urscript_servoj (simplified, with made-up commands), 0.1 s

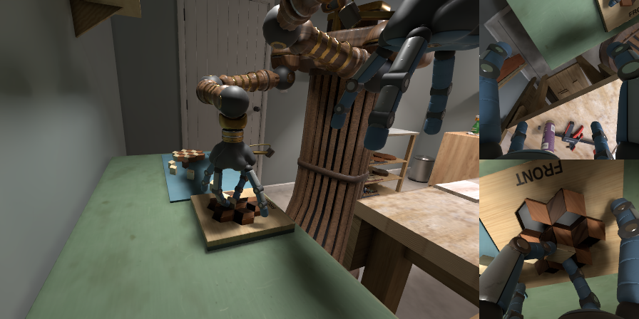R joints 5 81 -92 79 82 -86 59, 676 150 67, -1 0 -100, 96 28 -1, 23, tips 0 -21 178, 116 0 177, 0 22 178, -115 0 177. L joints -19 102 81 96 -103 -98 11, 633 529 334, 0 0 -100, 0 -100 0, 195, tips 0 110 179, 110 0 179, 0 -110 179, -110 0 179. Torso joints 297. Base. Camera 1018 635 377, -58 -76 -30, -80 59 4
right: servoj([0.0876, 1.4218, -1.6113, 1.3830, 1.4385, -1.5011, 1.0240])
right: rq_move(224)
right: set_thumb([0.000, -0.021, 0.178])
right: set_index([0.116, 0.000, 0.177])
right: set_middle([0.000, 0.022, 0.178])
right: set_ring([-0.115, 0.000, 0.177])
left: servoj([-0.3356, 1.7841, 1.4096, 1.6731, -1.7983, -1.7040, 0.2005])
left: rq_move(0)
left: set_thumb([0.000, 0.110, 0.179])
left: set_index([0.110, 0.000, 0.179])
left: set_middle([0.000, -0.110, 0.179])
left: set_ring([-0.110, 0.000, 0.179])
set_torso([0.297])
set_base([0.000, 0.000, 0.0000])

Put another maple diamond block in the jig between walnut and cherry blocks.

right: servoj([0.0877, 1.4196, -1.6124, 1.3837, 1.4358, -1.4995, 1.0250])
right: rq_move(243)
right: set_thumb([0.000, -0.014, 0.175])
right: set_index([0.115, 0.000, 0.177])
right: set_middle([0.000, 0.013, 0.174])
